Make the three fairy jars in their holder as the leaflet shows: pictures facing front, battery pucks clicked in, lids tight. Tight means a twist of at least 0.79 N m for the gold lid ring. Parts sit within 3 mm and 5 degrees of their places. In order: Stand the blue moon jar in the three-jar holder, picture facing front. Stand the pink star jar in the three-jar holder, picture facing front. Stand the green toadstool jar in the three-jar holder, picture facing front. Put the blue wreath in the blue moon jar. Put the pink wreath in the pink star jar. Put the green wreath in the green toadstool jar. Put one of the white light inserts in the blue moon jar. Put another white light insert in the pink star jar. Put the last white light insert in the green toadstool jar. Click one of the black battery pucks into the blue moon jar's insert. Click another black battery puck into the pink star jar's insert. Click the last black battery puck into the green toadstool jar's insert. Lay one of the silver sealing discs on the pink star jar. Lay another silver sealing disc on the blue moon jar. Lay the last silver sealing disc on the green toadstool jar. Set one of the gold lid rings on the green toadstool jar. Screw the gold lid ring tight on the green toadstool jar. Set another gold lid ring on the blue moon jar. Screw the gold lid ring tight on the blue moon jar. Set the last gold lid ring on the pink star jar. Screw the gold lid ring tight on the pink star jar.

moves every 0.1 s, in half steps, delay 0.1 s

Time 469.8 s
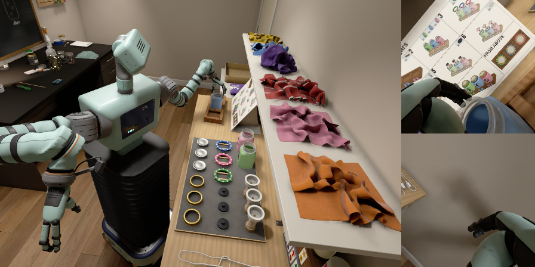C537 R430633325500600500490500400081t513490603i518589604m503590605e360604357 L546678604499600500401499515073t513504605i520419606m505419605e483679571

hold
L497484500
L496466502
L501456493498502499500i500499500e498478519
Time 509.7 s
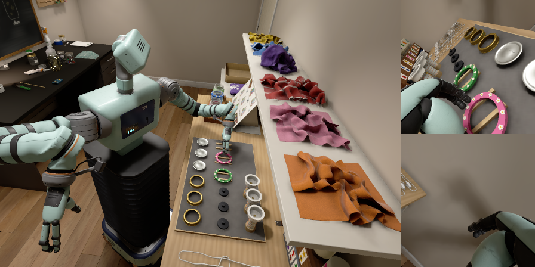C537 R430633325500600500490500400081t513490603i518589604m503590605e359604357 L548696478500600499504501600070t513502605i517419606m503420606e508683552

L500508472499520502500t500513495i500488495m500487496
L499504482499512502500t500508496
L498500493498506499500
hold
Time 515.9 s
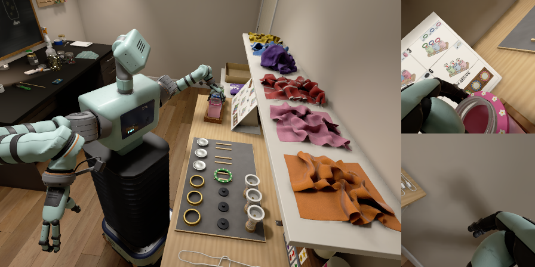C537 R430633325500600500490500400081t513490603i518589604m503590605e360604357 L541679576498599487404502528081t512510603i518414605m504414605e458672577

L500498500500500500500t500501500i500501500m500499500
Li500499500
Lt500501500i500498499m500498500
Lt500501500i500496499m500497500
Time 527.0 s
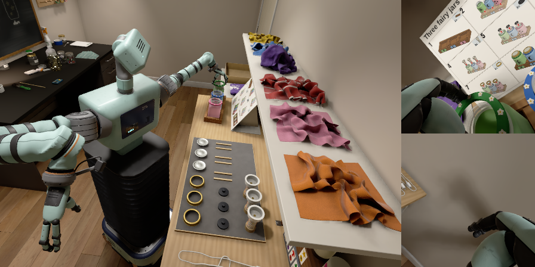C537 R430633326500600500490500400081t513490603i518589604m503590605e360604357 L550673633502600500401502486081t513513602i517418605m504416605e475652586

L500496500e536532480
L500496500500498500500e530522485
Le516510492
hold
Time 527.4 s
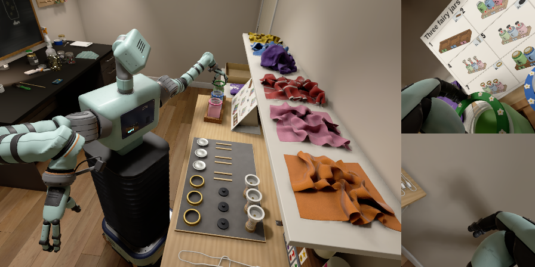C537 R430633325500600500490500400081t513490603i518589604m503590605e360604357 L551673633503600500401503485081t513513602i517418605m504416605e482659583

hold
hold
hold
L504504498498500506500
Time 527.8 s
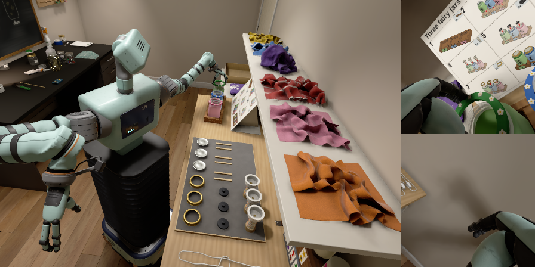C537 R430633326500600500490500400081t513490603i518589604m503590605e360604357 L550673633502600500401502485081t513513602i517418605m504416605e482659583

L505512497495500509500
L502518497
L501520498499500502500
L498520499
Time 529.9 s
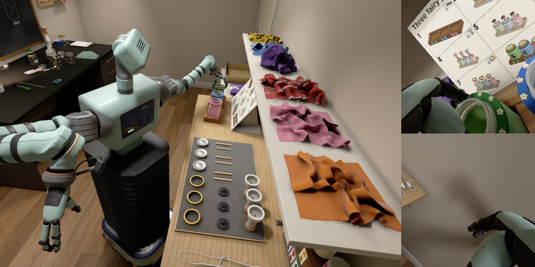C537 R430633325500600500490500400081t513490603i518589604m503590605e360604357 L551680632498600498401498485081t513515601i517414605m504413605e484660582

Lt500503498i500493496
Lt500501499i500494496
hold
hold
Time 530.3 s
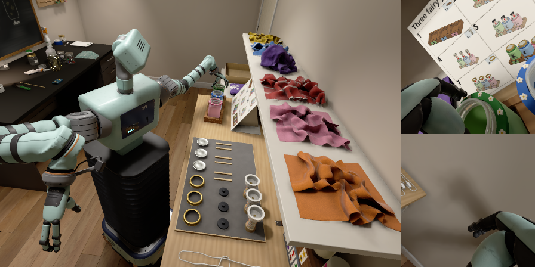C537 R430633325500600500490500400081t513490603i518589604m503590605e360604357 L551680632498600498401498485081t513520599i517408603m504404602e484660582

Lt500499500
hold
L497488500
L492472504501500498500
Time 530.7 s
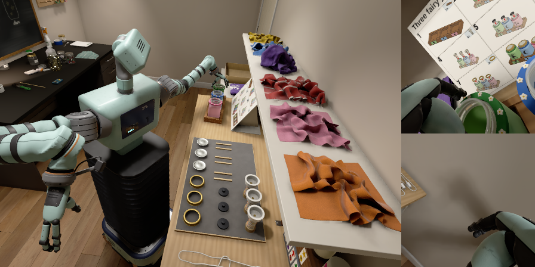C537 R430633325500600500490500400081t513490603i518589604m503590605e360604357 L551680632498600498401498485081t513518599i517407603m504404601e484660582

L491460498502502497500
L496458486504504498500
L504466460502506501500
L511476427500508503500i501497498
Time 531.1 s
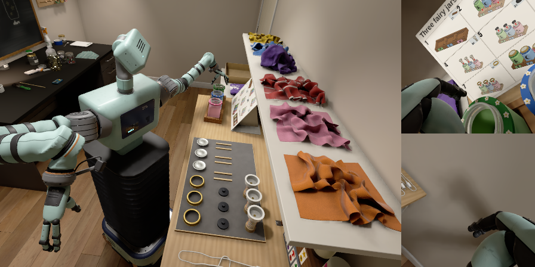C537 R430633326500600500490500400081t513490603i518589604m503590605e360604357 L551673631499600500401499487081t513518600i517407603m504404601e482658583

L518484402500510503500i501497498
L521490386499508502500i501497498e487528490
L521494379497508500500i500497498e490526490
L520496378496508502500i500497498e492516494
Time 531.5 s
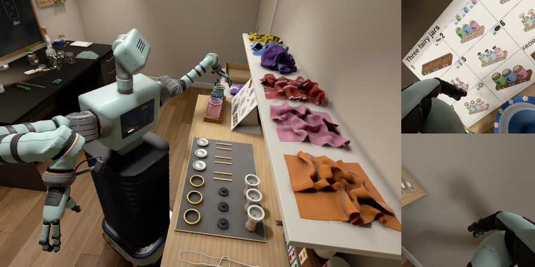C537 R430633325500600500490500400081t513490603i518589604m503590605e360604357 L554669612498600501400498492081t513518600i518407603m504404601e479663581

L520498378498508503500i500497497e497510495
L520498378499506502500e502506497
L520500378497506500500e510502497
L520502378497508500500e517498498
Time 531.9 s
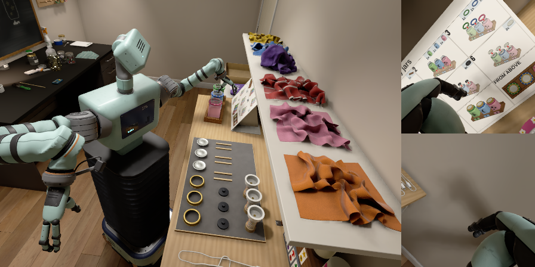C537 R430633325500600500490500400081t513490603i518589604m503590605e360604357 L559669585496600501400496497081t513518600i518408603m504404601e478666580

L519502380497508500500e525494497
L517502378497506500500e532492498
L517502378e542486498
L517504378498504499500e551482494
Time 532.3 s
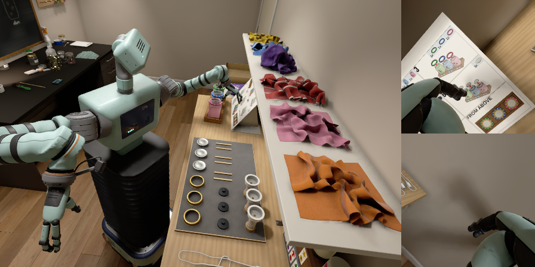C537 R430633325500600500490500400081t513490603i518589604m503590605e359604357 L563670558496600501400496502081t513518600i518408603m504404601e484664580

L516504377498506499500e559478490
L514504379498506499500e564474487
L513504377496504499500e573466481
L513504377496504499500e579460474
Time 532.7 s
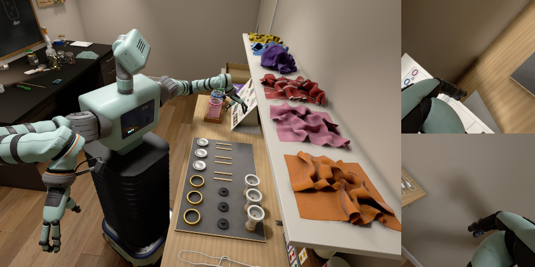C537 R430633325500600500490500400081t513490603i518589604m503590605e360604357 L567672532496600502400496506081t513518600i518408603m504404601e496659578

L510504378e584456465
L508502377e588452453
L507502378e590460438
L506500380497500498500e586482423
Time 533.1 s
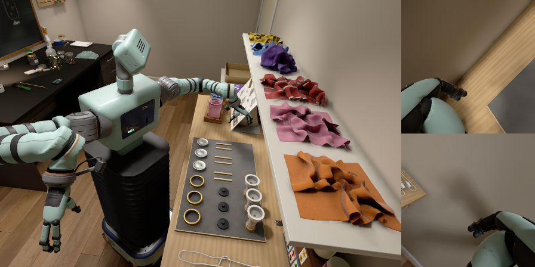C537 R431633325500600500490500400081t513490603i518589604m503590605e360604357 L570674504496600501400496507081t513518600i518408603m504404601e515648570

L506500380e580510408
L504500378e572528393
L503500377498500499500e562532383
L501500376498498496500e551528377
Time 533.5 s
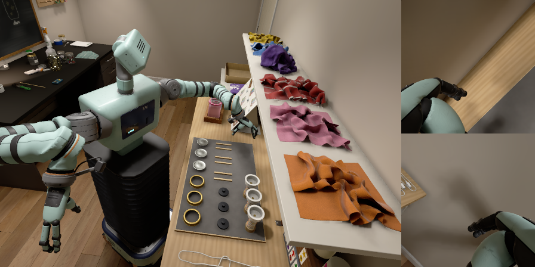C537 R431633325500600500490500400081t513490603i518589604m503590605e359604357 L571675478497600501400497507081t513518600i518408603m504404601e533648551

L498500376e540522376
L498498376498498499500e528518374
L497498378498496499500
L497498378
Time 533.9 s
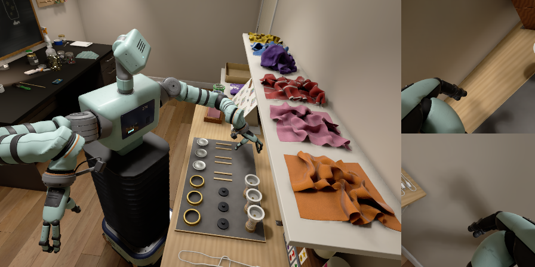C537 R430633325500600500490500400081t513490603i518589604m503590605e359604357 L572676451498600501400498505081t513518600i518408603m504404601e543653523

L497498381498496496500
L497498385498496496500
L496498402
L496498431498498499500
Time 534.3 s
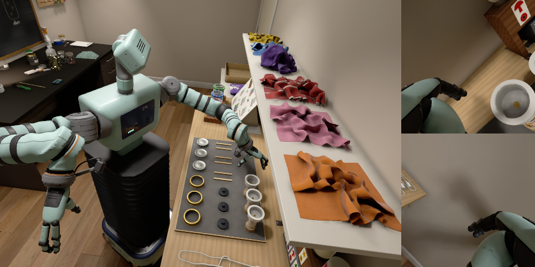C537 R430633325500600500490500400081t513490603i518589604m503590605e359604357 L572676424499600501400499502081t513518600i518408603m504404601e543653497

L498496460
L498496486
hold
L499498504498500499500
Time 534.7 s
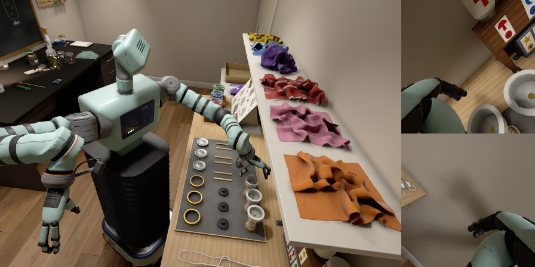C537 R430633325500600500490500400081t513490603i518589604m503590605e359604357 L571676414499600501400499501081t513518600i518408603m504404601e541651486

hold
Lt500499500
Lt500498501i501498499m500501501
Lt500496502i502501500m501503502
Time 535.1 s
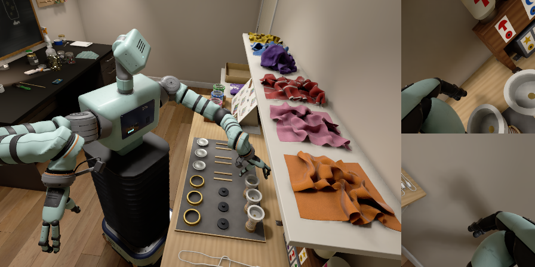C537 R430633325500600500490500400081t513490603i518589604m503590605e359604357 L571676414500600500400500501081t513518600i518408603m504404601e541651487

Lt499494503i502503501m502505503
Lm502506503
Lt500496502
hold
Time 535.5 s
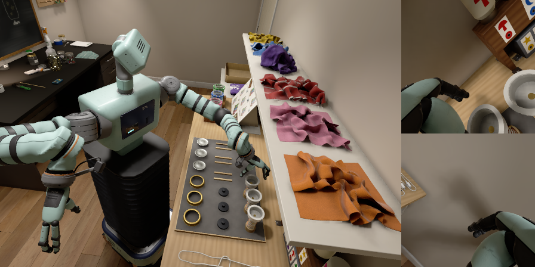C537 R430633325500600500490500400081t513490603i518589604m503590605e359604357 L571676414500600500400500501081t513513602i519413605m505408604e541651487

hold
hold
L498510503t500496501i501501500m500504500
L495524503t500492502i501500500m500502500
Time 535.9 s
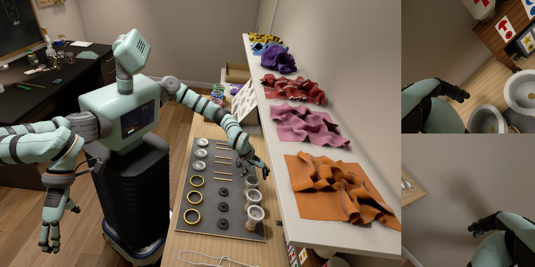C537 R430633325500600500490500400081t513490603i518589604m503590605e359604357 L571676414500600500400500501081t513511603i519414605m506410605e541651487

L496528505t500487503i500503501m500505501
L498522503t500499500i500498499m500502500
L499512502
hold
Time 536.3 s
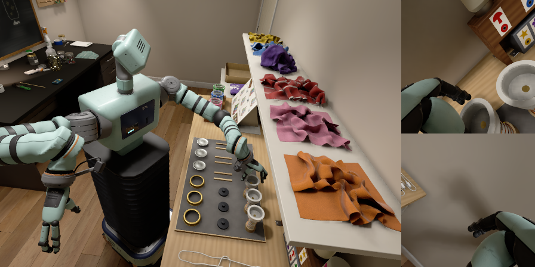C537 R430633325500600500490500400081t513490603i518589604m503590605e359604357 L571682414500600500400500501073t513501605i520418606m506415606e540654487

hold
L499496504
Lt500496500i500497499m500503500
Lt500490500i500503499m500509500
Lt500487500i500506499m500512500
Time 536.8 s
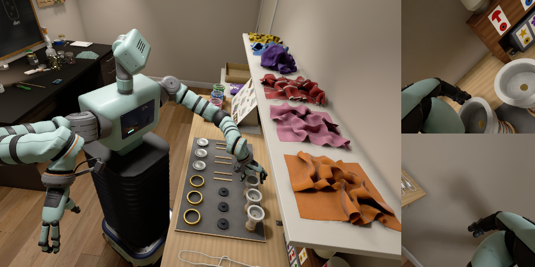C537 R430633325500600500490500400081t513490603i518589604m503590605e359604357 L571683414500600500400500501076t513506604i520418607m506415605e540654487

Lt500487500m500512500
Lt500487500i501507499m500512500
Lt500499500i501510499m500499500
Lt500497500i500499500m500501500
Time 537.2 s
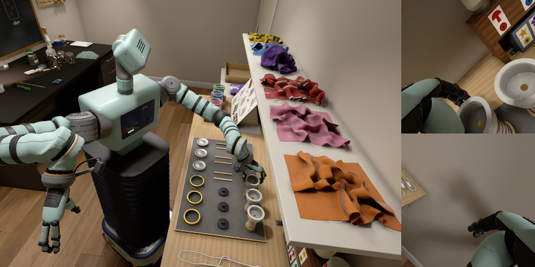C537 R430633325500600500490500400081t513490603i518589604m503590605e359604357 L571683414500600500400500501055t513493604i520425606m505427605e540654487

Lt500492500i499498500m500502499
Lt500486499i499499500m500505499
Lt500488499i499503500
L499494502i500505500m500506499
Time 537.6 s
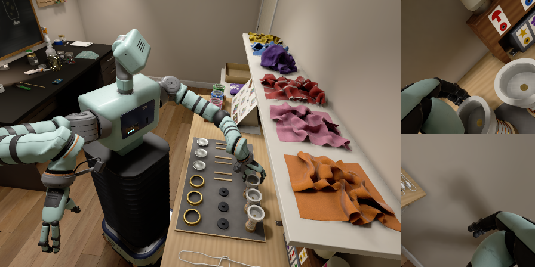C537 R430633325500600500490500400081t513490603i518589604m503590605e359604357 L571683414500600500400500501054t513492604i520424605m505427605e540654487

L499476502i500506501m500507500
L498458506500502500500m500507500
L498456519500510500500
L500462536500520500500
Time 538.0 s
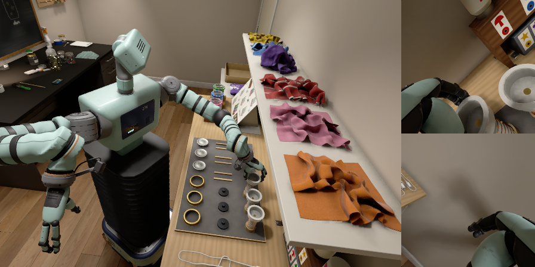C537 R430633325500600500490500400081t513490603i518589604m503590605e359604357 L571679414500600500400500501051t513490604i520426606m505427605e540653487

L503468571500524500500
L501470602500524500500
L500474620500522500500
L500476625500520500500
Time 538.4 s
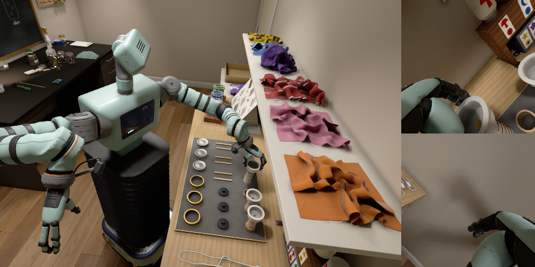C537 R430633325500600500490500400081t513490603i518589604m503590605e359604357 L571672428501600500402501518051t513490604i520426606m505428605e544652504

L498478626500516500500
L498480626500514500500e475490625
L496480624502512501500e463486624
L495480626502510501500t501491500i499504500e452476622
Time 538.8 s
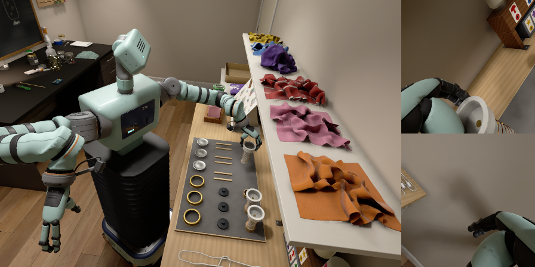C537 R430633325500600500490500400081t513490603i518589604m503590605e359604357 L571667455502600499405502531051t513490604i520426606m505428605e541650533

L494480627502508501500e439468622
L490478625502506501500e429474612
L489476624e423494594
L489478624e422522573
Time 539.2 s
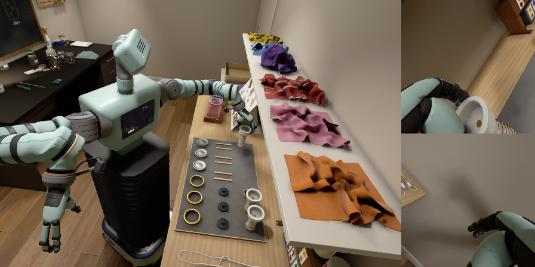C537 R430633325500600500490500400081t513490603i518589604m503590605e359604357 L569663482501600499407502538051t513491604i520426606m505428605e528645559

L486478624
L483476624501496498500
L483476624501494498500
L480476625502492501500e434532529
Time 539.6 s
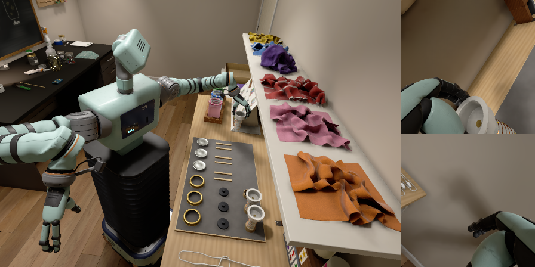C537 R430633325500600500490500400081t513490603i518589604m503590605e359604357 L566658509502600498407502537051t513490604i520426606m505428605e510652573

L479476624503490502500e440524524
L479476624503488502500e443514524
L476474624502486501500e444508522
L473476624502486501500e447504519
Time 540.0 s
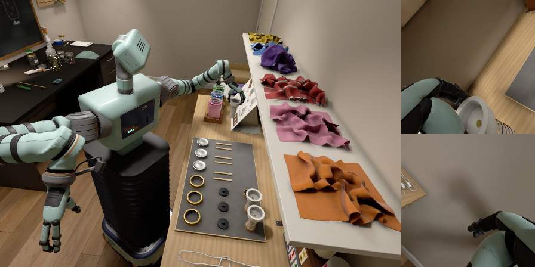C537 R430633325500600500490500400081t513490603i518589604m503590605e360604357 L562653536502600499405502532051t513490604i520426606m505428605e496658579

L473478624502486501500e452502516
L470478624502484501500e459498513
L470480624502482501500
L469482623502482501500
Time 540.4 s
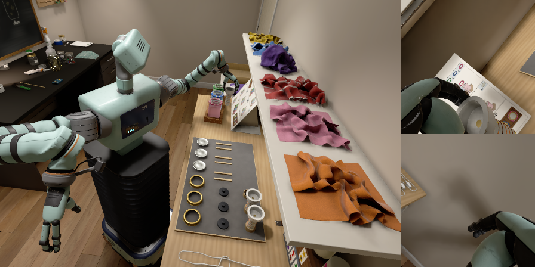C537 R430633325500600500490500400081t513490603i518589604m503590605e360604357 L556648562502600499402502522051t513490604i520426606m505428605e486658582

L467484622502482501500e474490510
L467486622502482501500e485492506
L469494613503482502500e489494504
L472502597503484502500e493496502
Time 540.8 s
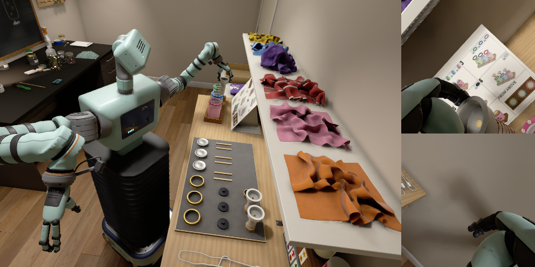C537 R430633325500600500490500400081t513490603i518589604m503590605e360604357 L550645589501600499400501510051t513490604i520426606m505428605e480656584

L479516565500488503500e498512496
L490532535e500526490
L496552515e502544481
L498564503e503554474
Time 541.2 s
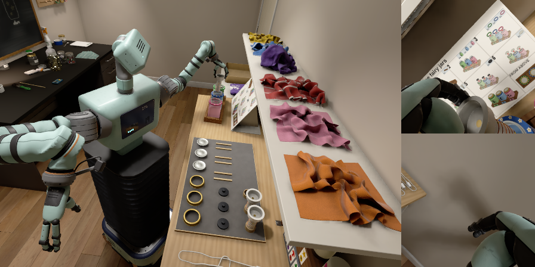C537 R430633326500600500490500400081t513490603i518589604m503590605e360604357 L545649604500600499400500502051t513490604i520426606m505428605e480658584

L497566500e504558470
L499562502
L500552500
L498538499
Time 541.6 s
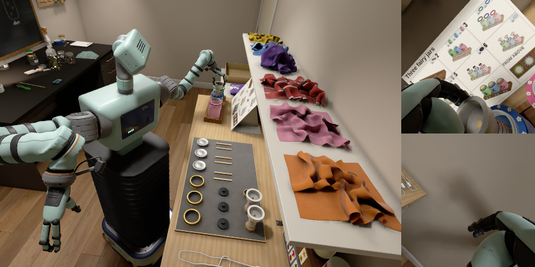C537 R430633325500600500490500400081t513490603i518589604m503590605e360604357 L545664605500600500400500501051t513490604i520426606m505428605e481670577

L497520500
hold
hold
hold
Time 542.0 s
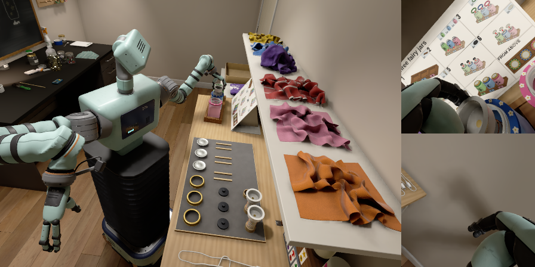C537 R430633325500600500490500400081t513490603i518589604m503590605e360604357 L545670605500600500400500501051t513490604i520426606m505428605e481675574

L497504498503498492500
L495512493504498488500e509536469
L497516495503500492500
L498516499
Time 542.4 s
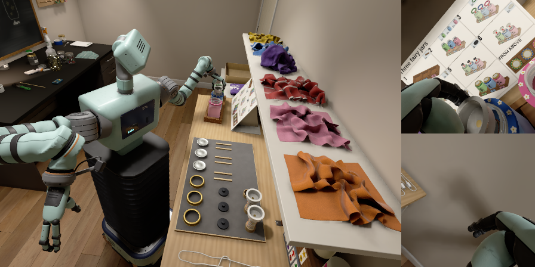C537 R430633325500600500490500400081t513490603i518589604m503590605e360604357 L545671604505600502400505500051t513490604i520426606m505428605e482679571

hold
hold
hold
L498498499
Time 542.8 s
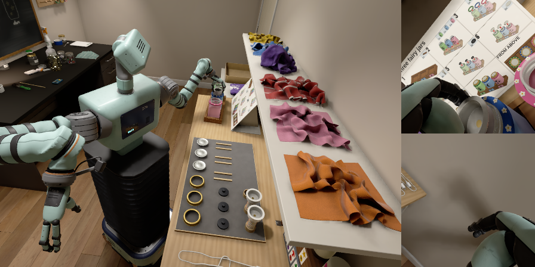C537 R430633325500600500490500400081t513490603i518589604m503590605e360604357 L545674604505600502400505501051t513490604i520426606m505428605e482681569

Lt500493500i499503500m500504500
Lt500498500i500501500m500501500
L499500502t500501500i500499500m500499500
L499502502t500501500i500499500m500499500
L499502502t500502500i500498500m500498500
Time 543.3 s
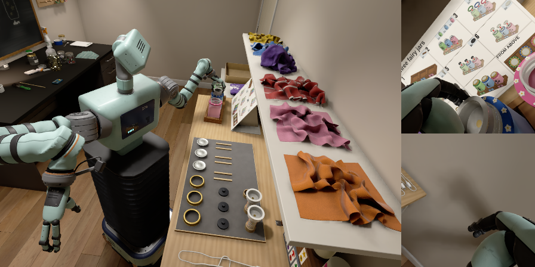C537 R430633325500600500490500400081t513490603i518589604m503590605e360604357 L545674604505600502400505501053t513492604i520425606m505427606e482681569

L500504503t500503500i500498500m500498500
L500506503t500508500i500494500m500494500
L500506503t500512500i500492500m500493500
L500504503t499512500i500494500m500495500
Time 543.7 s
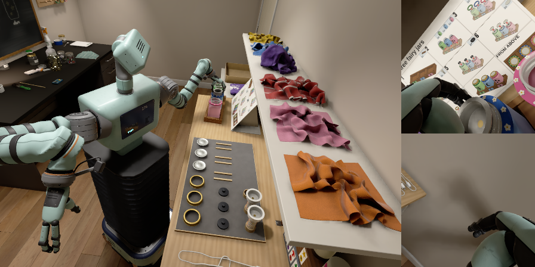C537 R430633325500600500490500400081t513490603i518589604m503590605e360604357 L545675604505600502400505501063t513497604i520420606m505422606e482681569

L502486501496502505500t499506500i500499500
L502468494497506510500t499500500i500502500
L504466470498518509500t500497500i500503500
L509472441498526503500e493482515
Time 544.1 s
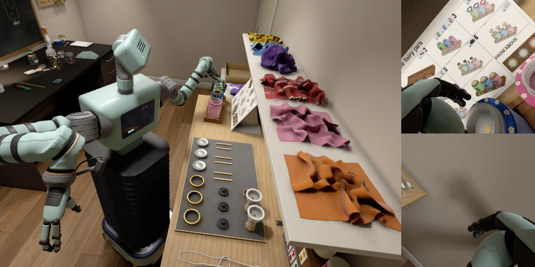C537 R430633325500600500490500400081t513490603i518589604m503590605e360604357 L546672603500600501400500505073t512504605i520418606m505419606e482677572

L517478411498528499500e498496503
L522482388500528500500e497502500
L523488378500526500500e502502497
L521492376498522499500e511504493
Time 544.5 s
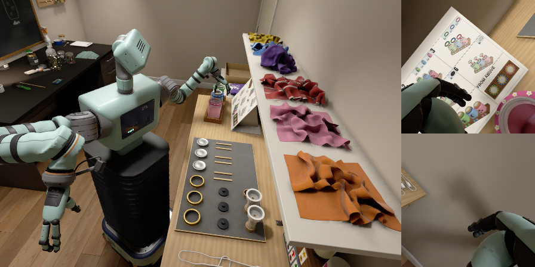C537 R430633325500600500490500400081t513490603i518589604m503590605e360604357 L550668582499600501403499525070t513502604i520419606m505419606e480675574

L520494375497522500500e519504492
L520496375497522500500e529502492
L521496376497520498500e537502489
L520498378497518498500e544502484
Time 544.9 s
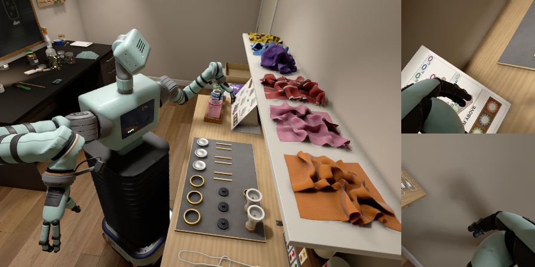C537 R430633325500600500490500400081t513490603i518589604m503590605e360604357 L554667555499600501408499540070t513502604i520419606m505419606e484675573

L518498377497516500500e549500480
L517498376497516500500e557498476
L517500376498516499500e561498472
L515500374497516498500e564496467
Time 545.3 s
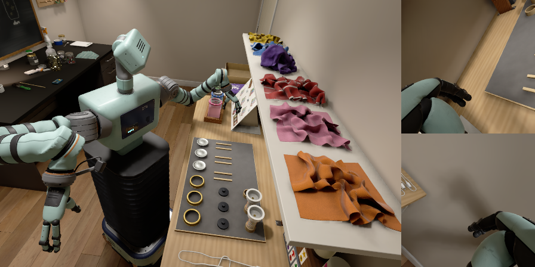C537 R430633325500600500490500400081t513490603i518589604m503590605e359604357 L559668528499600501414498551070t513502604i520419606m505419606e495675569

L514500376497514498500e567494461
L514500376497512498500e571494452
L511500376497512498500e572494442
L510500375498512499500e571494433
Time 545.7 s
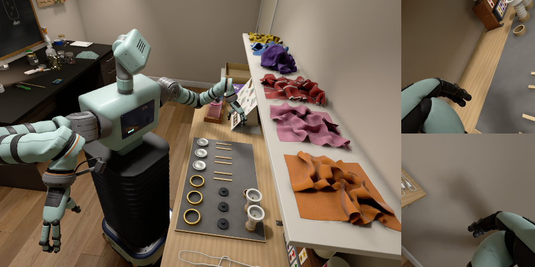C537 R431633325500600500490500400081t513490603i518589604m503590605e360604357 L563669501500600501420499559070t513502604i520419606m505419606e510673561

L510500375498510499500e568496424
L508500377496508499500e563498414
L507500375496508499500e554502405
L505500374497508498500e546504396
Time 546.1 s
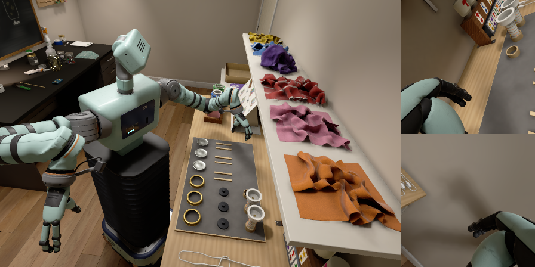C537 R430633325500600500490500400081t513490603i518589604m503590605e359604357 L565670474499600501424499565070t513502604i520419606m505419606e525671546

L504500373497506498500e537504392
L502500374497504498500e528504387
L502500374497504498500e518502387
L502502374498506499500e511496386
